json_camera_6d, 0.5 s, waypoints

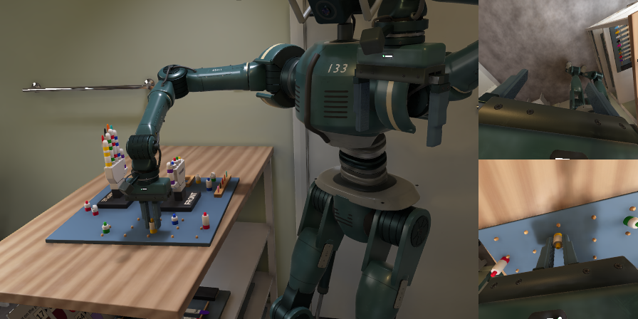R -226 167 1170, 7 95 31, -98 1 18, 16. L 226 -44 647, 7 95 32, -58 -22 78, 110. Base. Camera 552, -7 -95 -32
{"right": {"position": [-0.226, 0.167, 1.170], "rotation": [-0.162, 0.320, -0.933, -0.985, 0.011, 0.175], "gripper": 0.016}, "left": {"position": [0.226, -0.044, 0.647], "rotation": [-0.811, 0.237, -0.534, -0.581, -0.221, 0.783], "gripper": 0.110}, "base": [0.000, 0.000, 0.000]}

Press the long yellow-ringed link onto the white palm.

{"right": {"position": [-0.259, 0.055, 1.208], "rotation": [-0.163, 0.319, -0.934, -0.984, 0.010, 0.175], "gripper": 0.000}, "left": {"position": [0.226, -0.044, 0.647], "rotation": [-0.811, 0.237, -0.534, -0.581, -0.221, 0.783], "gripper": 0.110}, "base": [0.000, 0.000, 0.000]}
